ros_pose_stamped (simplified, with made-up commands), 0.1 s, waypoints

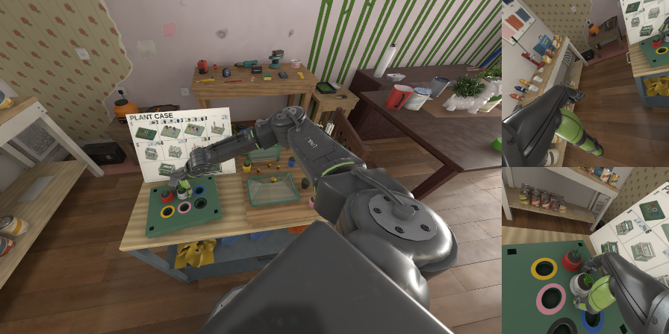R 556 -74 53, -6 17 -98, 93 38 0, 50, tips 15 15 124, 24 78 125, 6 82 126, -10 41 63, -21 39 57. L 279 426 344, 0 0 -100, -100 0 0, 96, tips 15 12 123, 21 -106 124, 4 -106 125, -13 -107 122, -28 -104 102. Base. Head -39 48. Camera 83 -48 624, 53 -42 -74, -63 -78 0
right_pose: {position: {x: 0.5562, y: -0.0741, z: 0.0527}, orientation: {x: -0.556, y: -0.826, z: -0.053, w: 0.074}}
right_gripper: {position: 0.0495}
right_thumb: {thumb_x: 0.0152, thumb_y: 0.0153, thumb_z: 0.1244}
right_index: {index_x: 0.0241, index_y: 0.0781, index_z: 0.1254}
right_middle: {middle_x: 0.0065, middle_y: 0.0815, middle_z: 0.1256}
right_ring: {ring_x: -0.0098, ring_y: 0.0409, ring_z: 0.0628}
right_little: {little_x: -0.0213, little_y: 0.0394, little_z: 0.0571}
left_pose: {position: {x: 0.2791, y: 0.4261, z: 0.3438}, orientation: {x: 0.707, y: -0.707, z: 0.000, w: 0.001}}
left_gripper: {position: 0.0960}
left_thumb: {thumb_x: 0.0150, thumb_y: 0.0120, thumb_z: 0.1231}
left_index: {index_x: 0.0211, index_y: -0.1056, index_z: 0.1242}
left_middle: {middle_x: 0.0040, middle_y: -0.1062, middle_z: 0.1253}
left_ring: {ring_x: -0.0126, ring_y: -0.1069, ring_z: 0.1215}
left_little: {little_x: -0.0282, little_y: -0.1044, little_z: 0.1022}
base: {forward: 0.0000, left: 0.0000, turn_left: 0.000}
head: {pan: -0.676, tilt: 0.831}

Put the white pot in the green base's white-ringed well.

right_pose: {position: {x: 0.5550, y: -0.0813, z: 0.0850}, orientation: {x: -0.555, y: -0.826, z: -0.056, w: 0.079}}
right_gripper: {position: 0.0491}
right_thumb: {thumb_x: 0.0153, thumb_y: 0.0159, thumb_z: 0.1244}
right_index: {index_x: 0.0242, index_y: 0.0778, index_z: 0.1254}
right_middle: {middle_x: 0.0060, middle_y: 0.0798, middle_z: 0.1255}
right_ring: {ring_x: -0.0098, ring_y: 0.0409, ring_z: 0.0646}
right_little: {little_x: -0.0214, little_y: 0.0395, little_z: 0.0589}
left_pose: {position: {x: 0.2794, y: 0.4262, z: 0.3438}, orientation: {x: 0.707, y: -0.707, z: 0.000, w: 0.000}}
base: {forward: -0.0001, left: -0.0002, turn_left: 0.000}
head: {pan: -0.672, tilt: 0.830}
